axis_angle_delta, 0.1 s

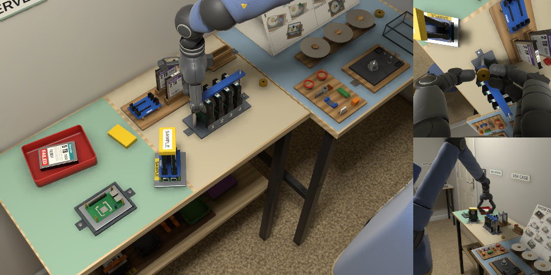R 681 217 129, 1 -1 -100, 88 -47 1, 25, tips 0 -24 158, 15 23 161, -15 23 160. Camera -95 732 1170, 50 -36 -79, -58 -81 0

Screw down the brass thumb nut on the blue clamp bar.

position: 0.1 -0.2 0.0; rotation: 0.00 0.00 1.00 21.0; gripper: 1.5; thumb: 0.0 0.5 0.0; index: 0.0 -0.6 -0.1; middle: 0.0 -0.5 0.0
